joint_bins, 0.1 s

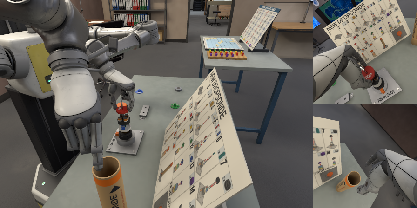R joints 125 67 -124 76 -86 70 -107, 711 -384 312, 0 0 -100, 70 -71 0, 48, tips 11 7 134, 16 95 135, 7 47 80, -11 43 71. L joints 93 32 -80 126 56 -98 126, 547 -72 178, 5 -12 -99, -98 -19 -3, 32, tips 12 -13 134, 17 -75 136, 7 -47 71, -11 -45 64. Torso joints 596. Base. Camera 933 -574 566, -37 77 -52, 90 43 -1

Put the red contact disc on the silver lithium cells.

128 128 128 128 128 128 128 118 128 128 128 128 128 128 128 128 128 128 128 128 127 128 127 128 127 128 128 42 128 128 128 128 128 128 128 128 128 128 128 128 128 128 128 128
